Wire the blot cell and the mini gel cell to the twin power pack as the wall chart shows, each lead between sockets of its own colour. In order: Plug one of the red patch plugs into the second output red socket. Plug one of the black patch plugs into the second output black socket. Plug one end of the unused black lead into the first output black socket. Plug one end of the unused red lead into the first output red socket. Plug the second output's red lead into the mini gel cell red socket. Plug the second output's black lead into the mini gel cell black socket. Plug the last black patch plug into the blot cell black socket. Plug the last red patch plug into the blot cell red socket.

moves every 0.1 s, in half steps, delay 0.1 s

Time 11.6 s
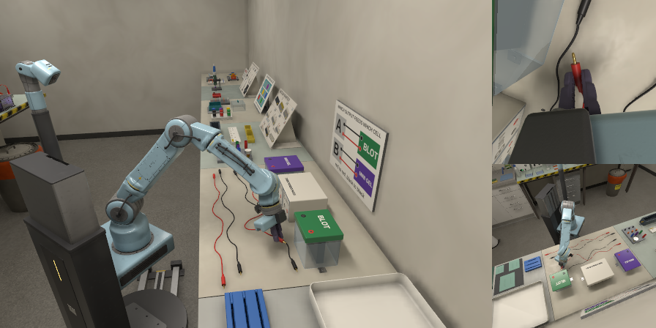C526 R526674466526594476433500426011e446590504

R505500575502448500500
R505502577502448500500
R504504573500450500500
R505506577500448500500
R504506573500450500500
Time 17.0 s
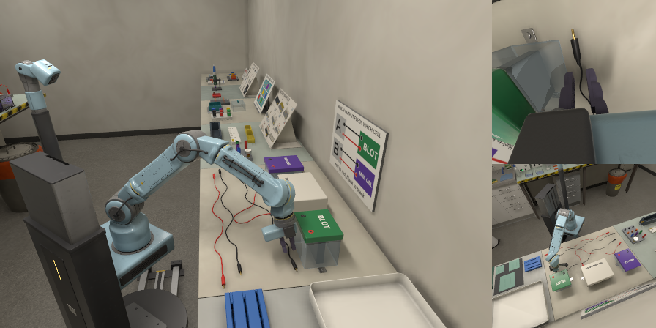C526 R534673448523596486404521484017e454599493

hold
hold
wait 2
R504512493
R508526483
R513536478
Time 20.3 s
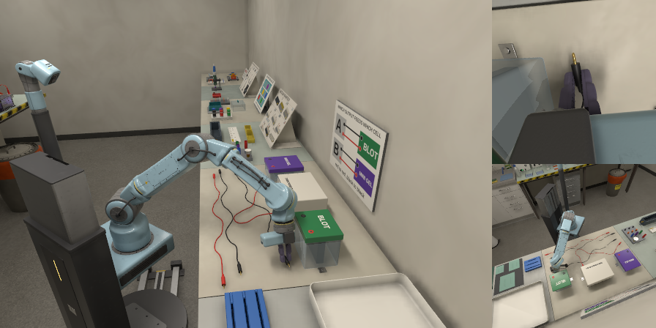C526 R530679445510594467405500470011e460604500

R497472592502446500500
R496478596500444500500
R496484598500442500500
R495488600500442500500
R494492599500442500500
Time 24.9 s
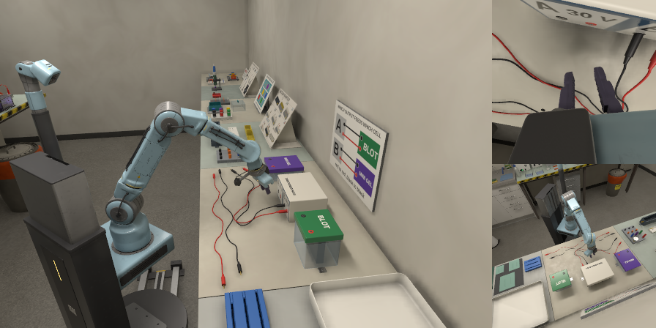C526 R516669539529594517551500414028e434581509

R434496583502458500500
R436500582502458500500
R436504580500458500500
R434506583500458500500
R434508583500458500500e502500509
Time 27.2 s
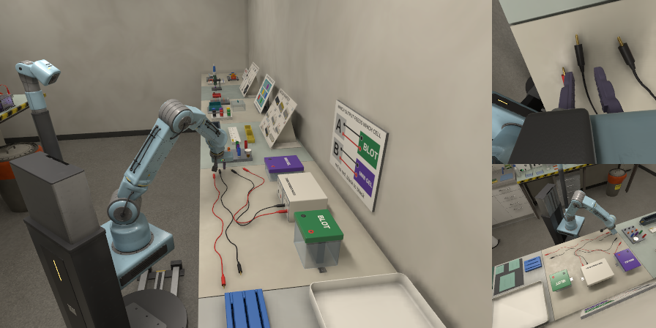C526 R463678605495594534599500515028e436584527

R503538530500502502500
R500532518
R498518508
hold
hold
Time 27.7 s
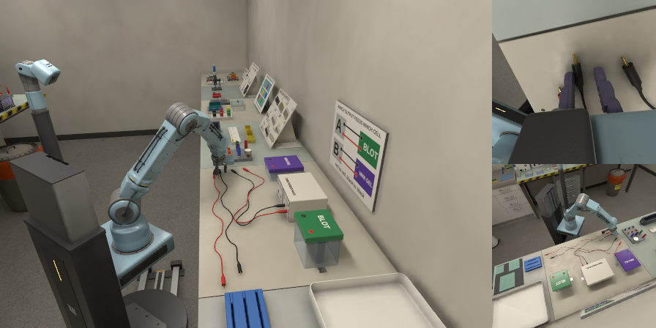C526 R464685610495594533599500514028e440589533

R500504502500500500472
hold
hold
hold
hold
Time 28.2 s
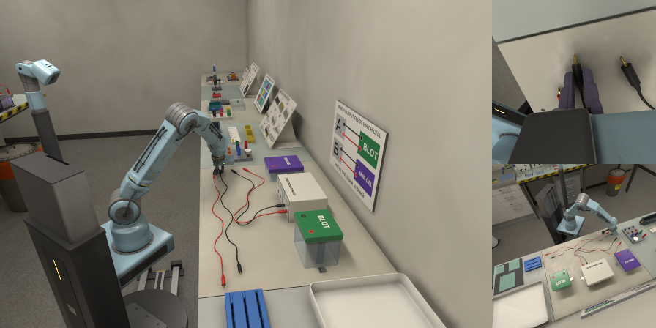C526 R464685611496594534599500514012e440589534

R498502500
hold
hold
R503480497500508500500
R510460490500520500500
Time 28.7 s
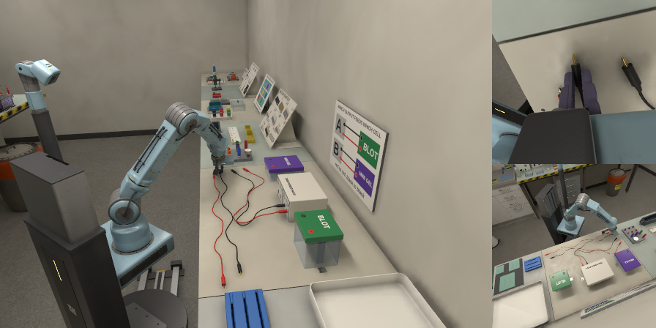C526 R464685610495594534599500514011e440589534

R530454470500532500500
R549464448500542500500
R560474434500546500500
R566478427500548500500
R566484427500546500500
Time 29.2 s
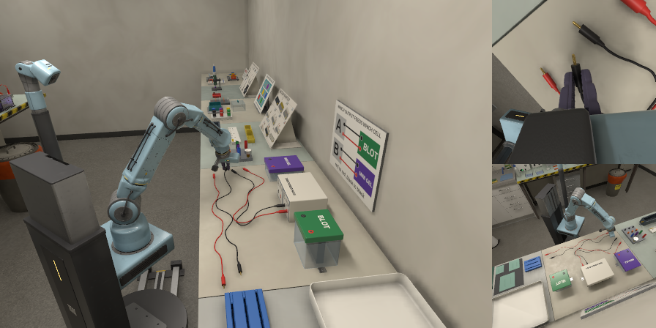C526 R475675598507594533598500478011e432582528

R569486424500546500500
R567492425498546500500
R566494427498548500500
R567496425500548500500
R567502423500546500500
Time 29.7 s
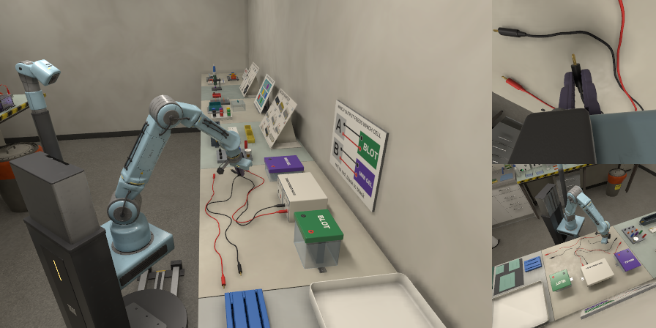C526 R494672577521594527578500437011e429579523

R567506423500546500500
R565506425498546500500
R565508425498546500500
R564510427500546498500
R562512426500546500500
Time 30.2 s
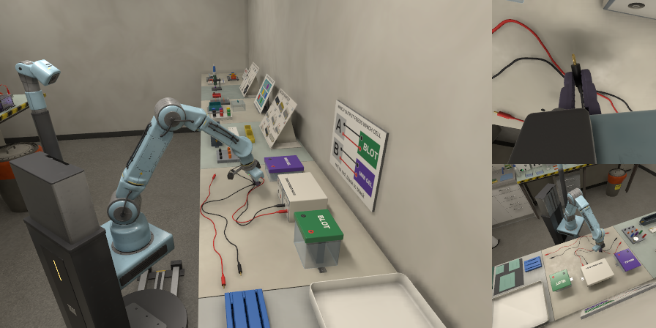C526 R512673556530594515543500410011e432581522

R559510430500544500500
R548510443498534500500
R534506461498524500500
R517502481500512500500
R506500493500504498500
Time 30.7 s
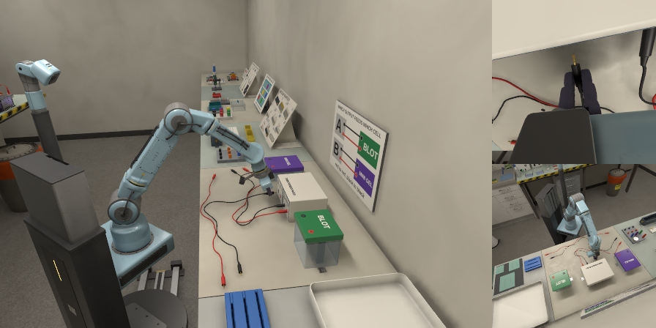C526 R524676540534594504512500401011e439585523

hold
hold
hold
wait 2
R498506518e503504503
R499510533
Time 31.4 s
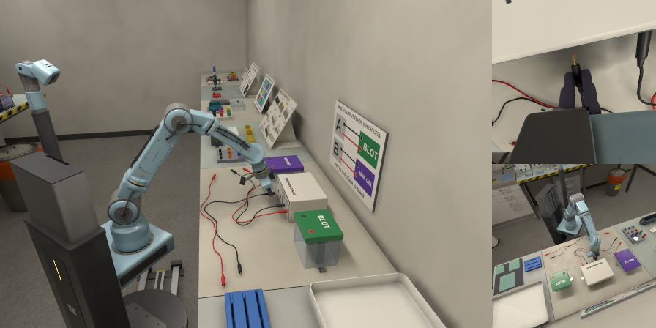C526 R524676540535594504511500401011e439585523

R503510533
R509508525500500502500
R519504517
R527500508
R530500503
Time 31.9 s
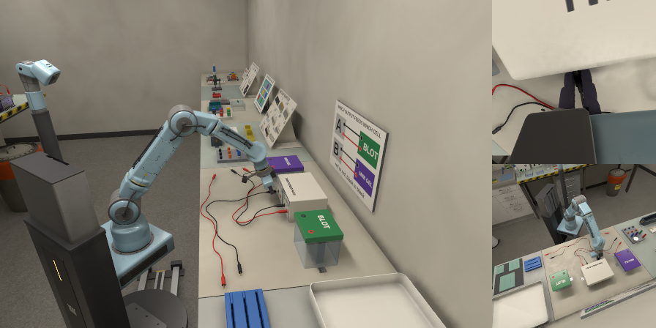C526 R527678547533594504511500401011e442588527

R532500503
R526500504
R518500502
hold
hold
R510500500
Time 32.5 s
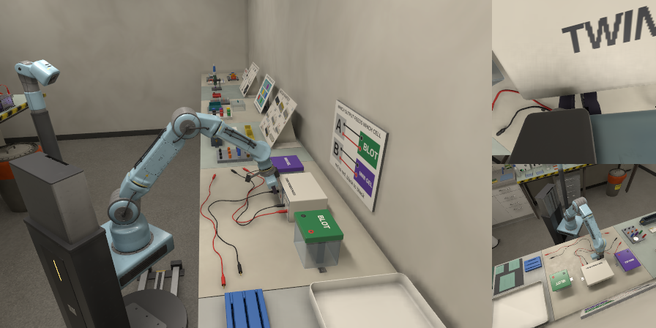C526 R530678548532595504511500401011e445591527

R502500500501498494511
hold
hold
R500500498
hold
hold
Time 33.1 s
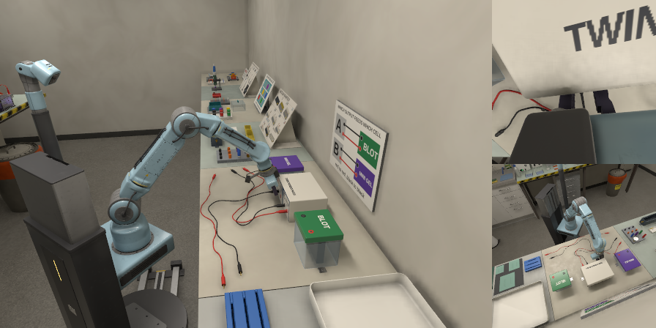C526 R530678548534594505512501401022e444590527

R489480502500492500500
R475460509500480500500
R451460528500470500500
R428474543500462502506
R414482552500458500500
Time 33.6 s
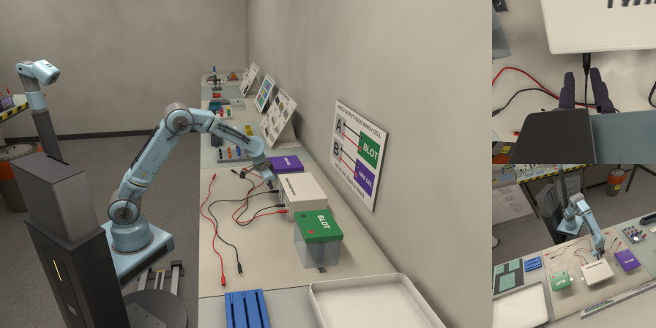C526 R522671552532594510529500404022e439586524

R412490553500458500500
R407496556500456500500
R409498555500456500500
R412502553500456500500
R409506555500456502500
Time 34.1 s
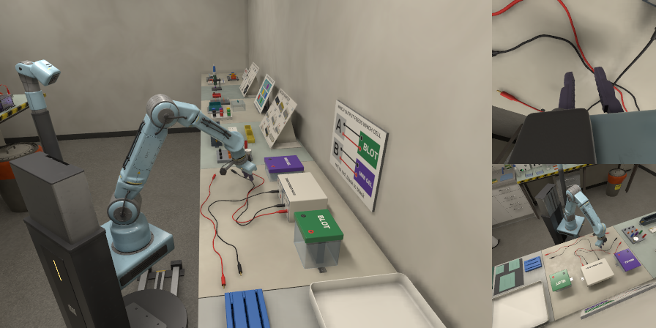C526 R498669567526594522565500424028e427577521

R409510555500458502500
R409514555502456500500
R410518553502456500500
R413518550500458500500
R412520552500458500500
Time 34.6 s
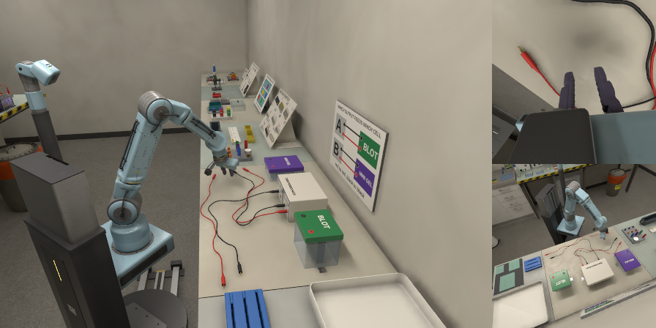C526 R473673582515594531590500457028e420575521

R416520550500460500500
R436518538500468502500
R453512526500478502500
R476506513500490500500
hold
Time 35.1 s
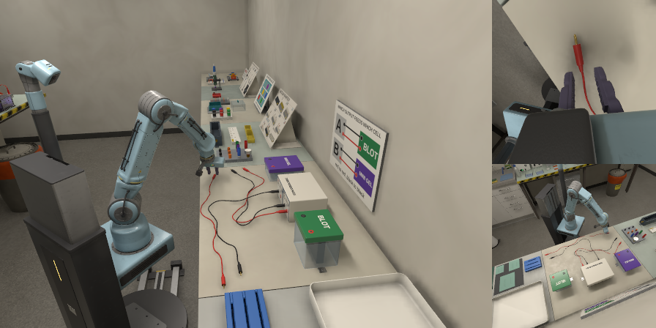C526 R455677593505594533599500485028e420575524

R502500500502500500500
hold
R500500500
hold
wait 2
R507516512
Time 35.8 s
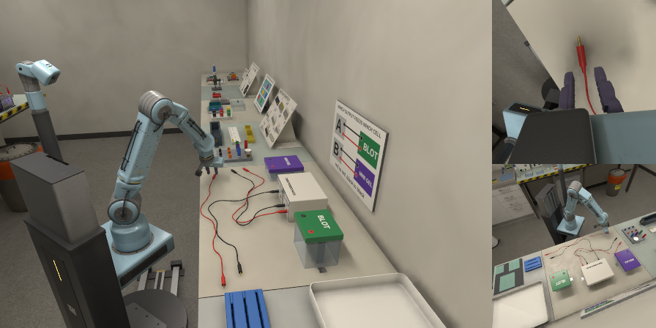C526 R455677593505594534599500485028e420575524

R515532522
R513536522
R505530513
R501518506
hold
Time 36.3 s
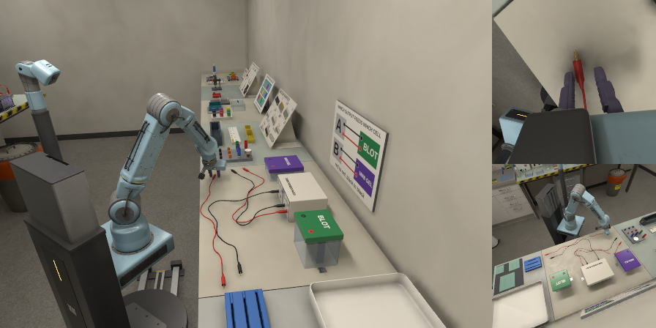C526 R457684597505594534599500485028e426579530

R500500500
R500500500498502500472
hold
R500500500500500500500
hold
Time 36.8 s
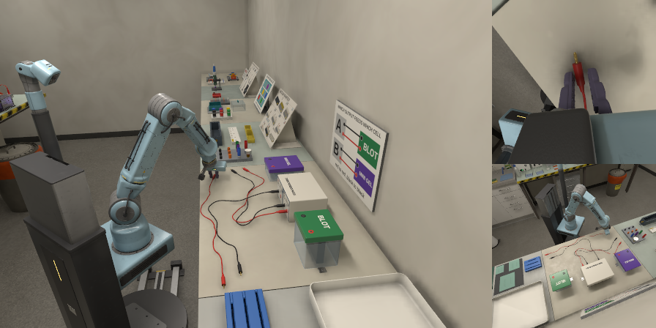C526 R457685597505594533599500485013e426579531

hold
hold
hold
hold
R503478497500508500500
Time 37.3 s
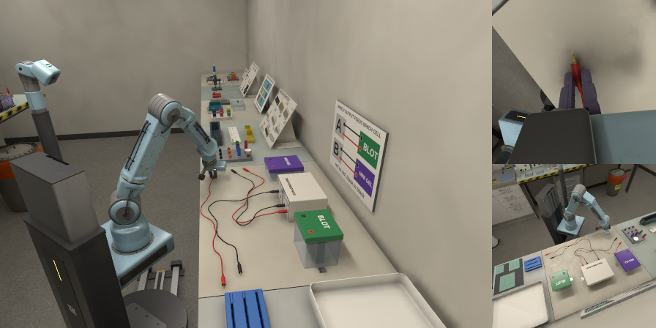C526 R457685597505594534599500485011e427579530

R510458490500520500500e471482483
R534456469500530500500
R557466448500536500500
R568476436500536500500
R573480433500536500500
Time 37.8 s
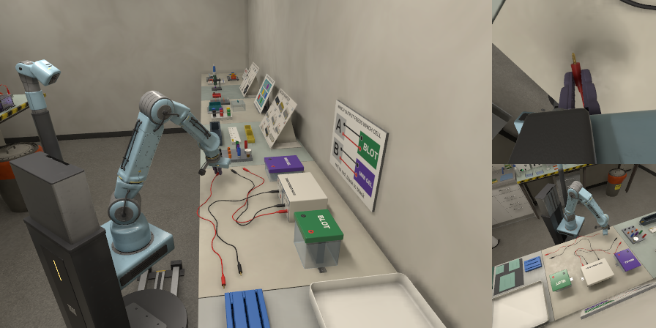C526 R466676589513594531592500461011e421575525

R576484427500538500500
R574486429500538500500
R574492429500538500500
R574494429498538500500
R572498428498536500500
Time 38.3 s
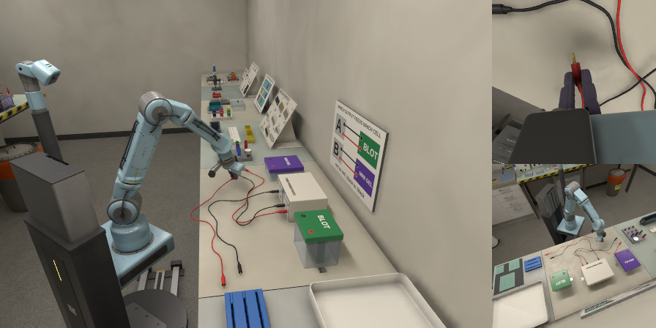C526 R487672569523594525572500431011e421575520

R574500429500536500500
R574504429500538500500
R574508427500538500500
R572508430500536500500
R574510427498538500500
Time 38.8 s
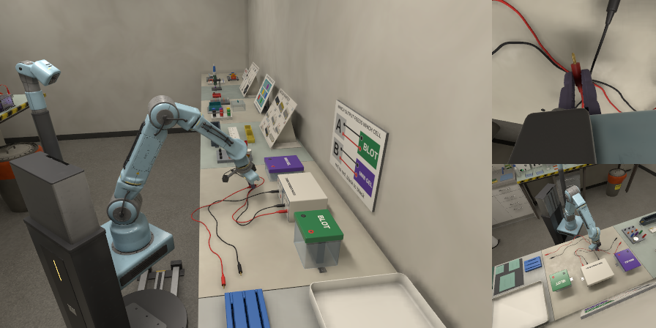C526 R507673549530594515544501410011e428578518

R572512428498538500500
R564512435500534498500
R551508448500528498500
R537506463500520500500
R519504482
